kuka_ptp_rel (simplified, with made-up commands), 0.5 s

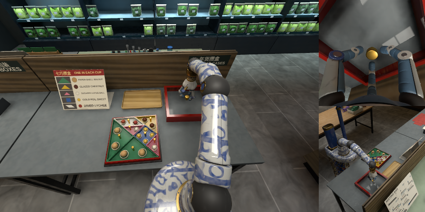R joints 14 58 14 56 -14 67 -24, 670 -84 90, 0 -1 -100, 92 38 0, 46, tips 0 -31 146, 27 15 147, -26 15 147. Torso joints 579. Base. Camera 18 147 750, 65 -3 -76, -5 -100 0

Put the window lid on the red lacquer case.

PTP_REL {A1 -0.05, A2 0.49, A3 -0.10, A4 0.09, A5 -0.04, A6 -0.58, A7 0.04}
GRIP(45.1)
